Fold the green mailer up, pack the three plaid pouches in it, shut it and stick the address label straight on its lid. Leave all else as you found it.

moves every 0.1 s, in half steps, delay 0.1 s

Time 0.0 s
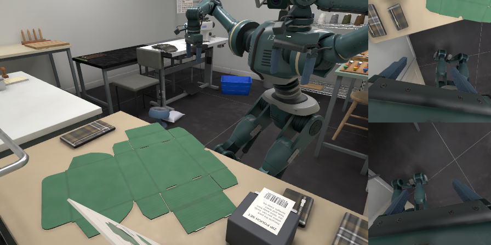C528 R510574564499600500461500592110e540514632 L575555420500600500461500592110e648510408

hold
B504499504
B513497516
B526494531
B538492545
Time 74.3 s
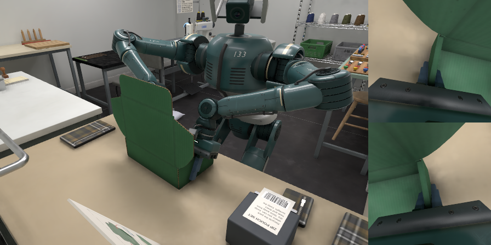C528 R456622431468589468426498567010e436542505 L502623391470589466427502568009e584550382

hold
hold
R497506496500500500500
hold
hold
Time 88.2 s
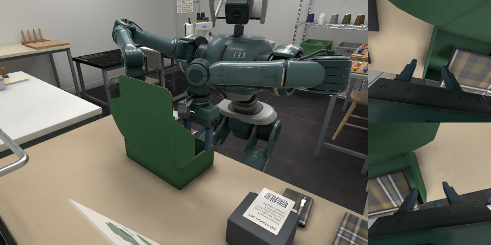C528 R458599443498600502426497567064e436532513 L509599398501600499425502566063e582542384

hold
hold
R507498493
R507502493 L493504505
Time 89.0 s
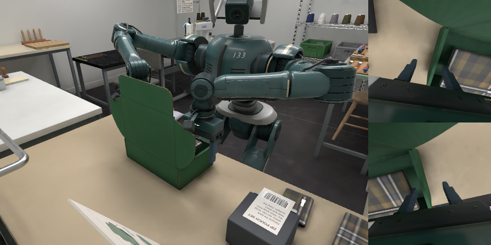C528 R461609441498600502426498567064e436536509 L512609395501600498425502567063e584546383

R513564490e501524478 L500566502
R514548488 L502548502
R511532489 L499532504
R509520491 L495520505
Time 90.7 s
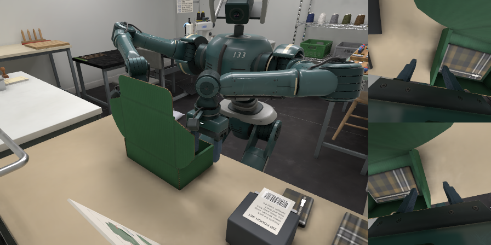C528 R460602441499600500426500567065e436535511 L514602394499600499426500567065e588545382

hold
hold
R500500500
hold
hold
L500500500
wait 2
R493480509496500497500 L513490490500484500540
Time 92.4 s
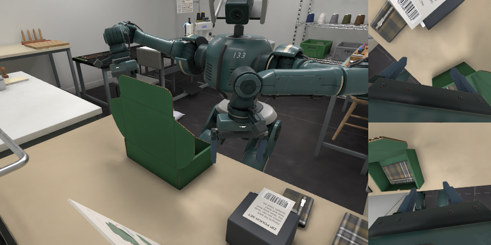C528 R449582458520596482428527564065e432537543 L535599379500600500400500492110e610545384

R485480520495500493500 L569502451500424498500e552506515
R493490509 L569500451500426500500e552510517
L567500452500428500500e550512519
R500500500500500500500 L567500450500426500500
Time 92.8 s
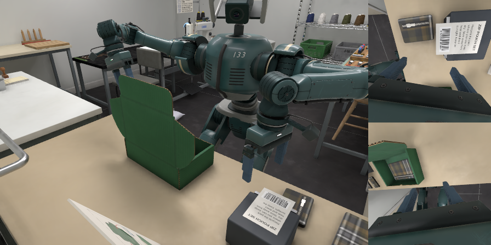C528 R445577463525594477430534563065e433539549 L550599368500600500420500439110e622547388

L567500452500426500500
L567500452500426500500
L567500452500426498500
L569500451500424498500
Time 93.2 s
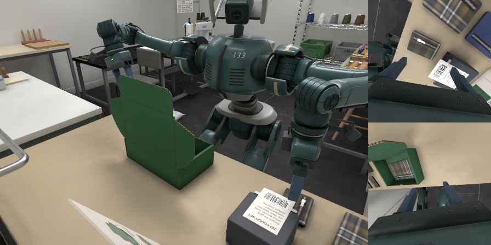C528 R445577463525594477430534563065e433540549 L565599357500600500466500406110e631550392

L569500453498426500500
L569500453498426500500
L567502450500426500500
L567506450500426498500
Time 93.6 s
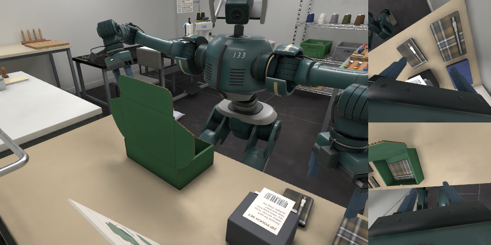C528 R445577463525594477430534563065e433540549 L580599347500600500522500403110e637553395

L565514454500428498500e509500507
L549538466500446500500
L531558478498466500500
L515558490498484498500
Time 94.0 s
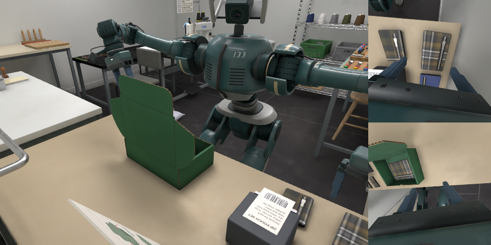C528 R445577463525594477430534563065e433539549 L593603337499600501567501426110e639554396

L503542496
L500524500
hold
hold
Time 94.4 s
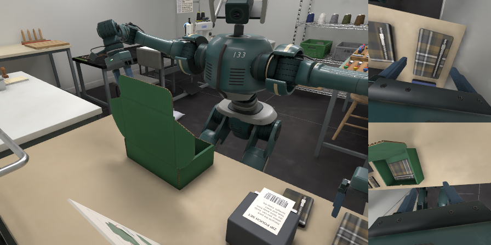C528 R445577463525594478430533563065e433539549 L595612336500600500572500431110e639556396

hold
L502518500
L504538499
L506546499
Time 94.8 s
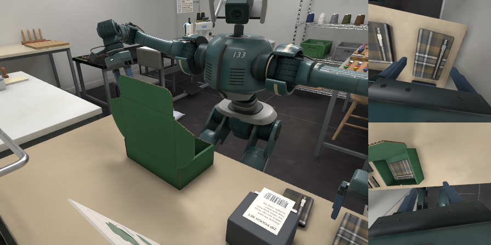C528 R445577463525594477430534563065e433539549 L595615336500600500572500431110e639556396

L504542499
L504534499
L502526498
L502514500
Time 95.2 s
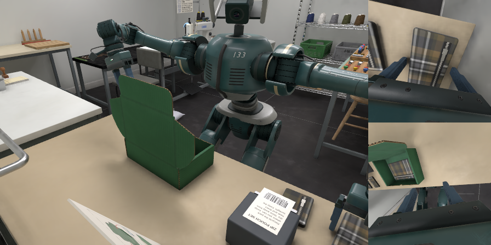C528 R445577463525594477430534563065e433539549 L596624335500600500572500431110e639558396

hold
hold
L500500500
L500500500500502500476
hold
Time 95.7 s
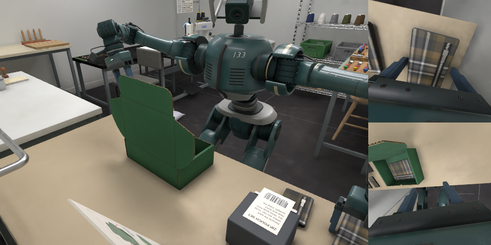C528 R445577463525594478430533563065e433539549 L596625335500600500572500431110e639558396

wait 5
L500500500500500500490
hold
hold
L500498500
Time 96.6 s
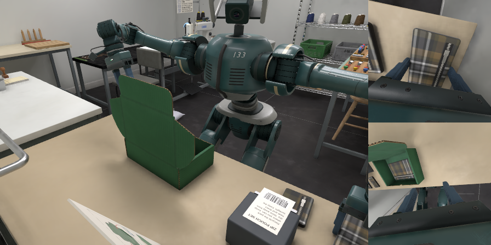C528 R445577463525594478430534563065e433539549 L596625335500600500572500430094e639558396

L500480500
L500452500
L498416500
L491392505500502500500
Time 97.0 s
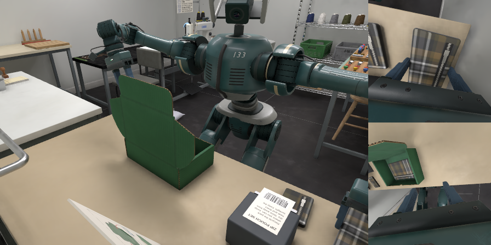C528 R445577463525594478430533563065e433539549 L596617336500600500572500430094e640558396

L466404526500512500500
L435432548502526500500e489478494
L413466563502534500500
L402488572500540500500
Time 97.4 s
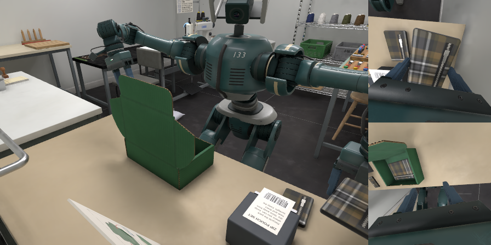C528 R445577463525594478430533563065e433539549 L586599343500600500562500421094e639554396

L399500575500542500500
L395500577502540500500
L395502577502540500500e453476476
L397502577502542502500e443474474
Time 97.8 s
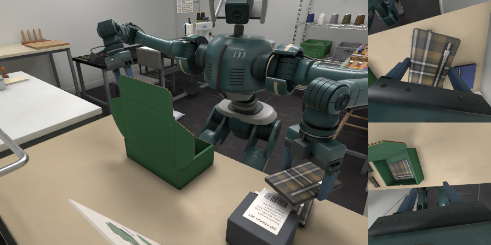C528 R445577463525594478430533563065e433539549 L564599359501600500535500406094e633551392

L397500577502542502500e433476473
L395500577502542500500e423474474
L397500575500540500500e416474477
L397500577500540502500e408476482
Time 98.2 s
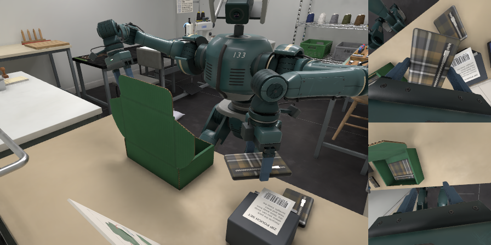C528 R445577463525594478430533563065e433539549 L542599376501600500504500400094e618545387

L397500579502542502500
L397500577502542502500
L397500575500540502500
L397500577500540502500
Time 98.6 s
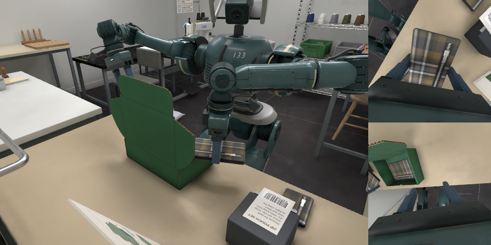C528 R445577463525594478430533563065e433539549 L520599393501600500473500404094e597541383

L397500577500542500500e387490517
L401500576500540500500e390492526
L410500567500536502500e403498530
L426504555502530502500e419504530
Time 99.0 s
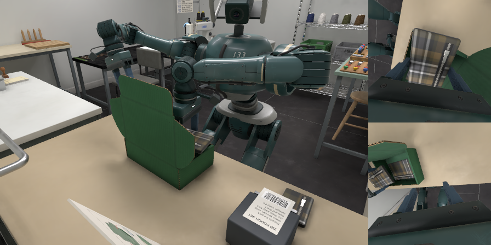C528 R445577463525594478430533563065e433539549 L498599409501600500445500417094e571539387

L446512539502522502500
L464518526500514502500
L482514512
L496504503500502500500
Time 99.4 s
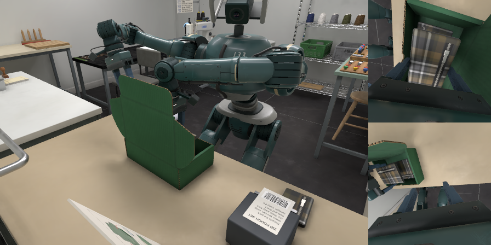C528 R445577463525594478430533563065e433539549 L487602417500600500433500426094e558541392

hold
hold
L500534498
L500566498
L500572500
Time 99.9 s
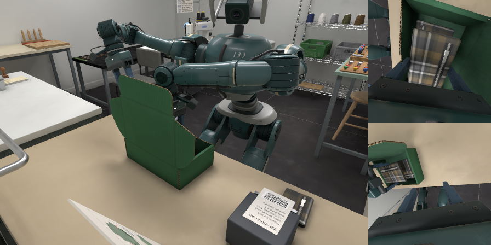C528 R445577463525594477430534563065e433539549 L487607417500600500433500426094e557542392

L500560502
L500546500
L500532500
L500518500
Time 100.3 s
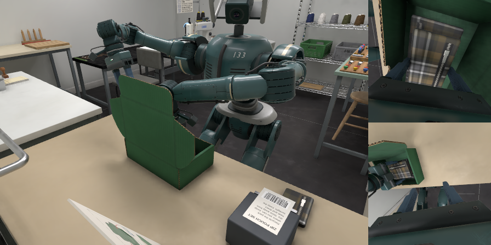C528 R445577463525594478430533563065e433539549 L487619417500600500433500426094e555549391

hold
hold
L500500500500500500510
hold
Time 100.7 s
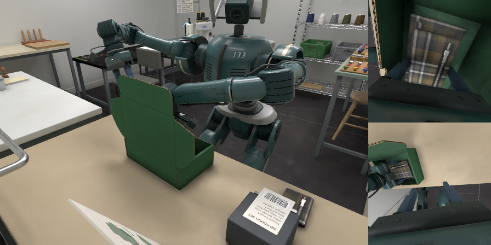C528 R445577463525594477430533563065e433539549 L487620417500600500433500426094e555550391

hold
hold
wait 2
L500496500
L500472500
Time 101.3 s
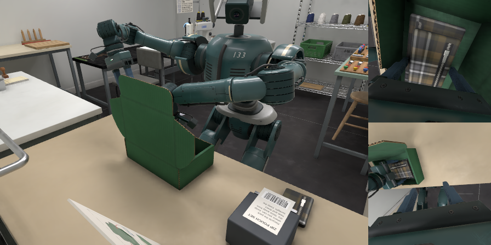C528 R445577463525594478430534563065e433539549 L487620417500600500433500426104e555550391

L502442498
L511412493500504500500
L524400483500512500500
L555430463500530500500e565468478
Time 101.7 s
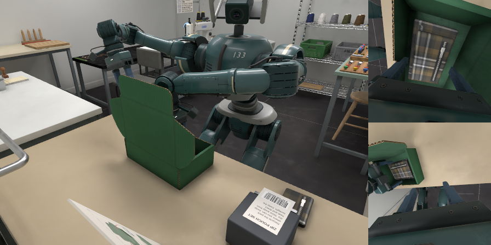C528 R445577463525594477430534563065e433539549 L488609417500600500432500427104e557545391

L586468443500546500500e595488466
L600492432500552500500e607504466
L604498431500554498500e615514471
L604502433500554498500e614516481
